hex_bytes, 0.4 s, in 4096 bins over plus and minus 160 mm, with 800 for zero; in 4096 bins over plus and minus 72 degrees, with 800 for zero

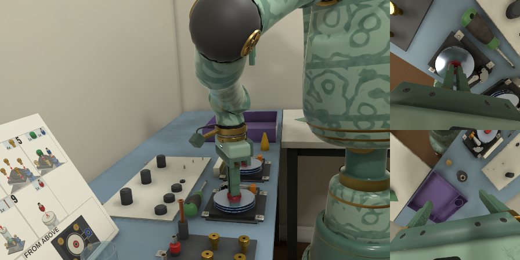R 153 85 1188, -1 100 -3, -75 -2 -66, 110. L 65 333 713, 0 100 0, -21 0 98, 8. Base. Camera 380, -2 25 97, 100 7 0

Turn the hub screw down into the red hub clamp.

800800800800800800000800800801804803D79FFF800800800
